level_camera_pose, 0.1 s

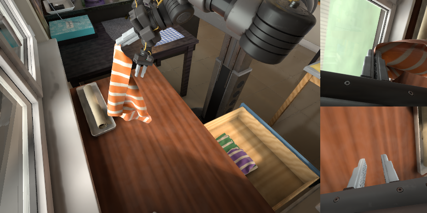R -133 696 855, -32 87 -37, -78 -47 -42, 31. L -130 301 535, -88 47 -11, 44 87 23, 2. Camera 1606, -1 76 65, 100 1 0
R467674464468587463422453458031 L467575384412547489544587523002

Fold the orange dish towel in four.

L468570384412547489544587523000
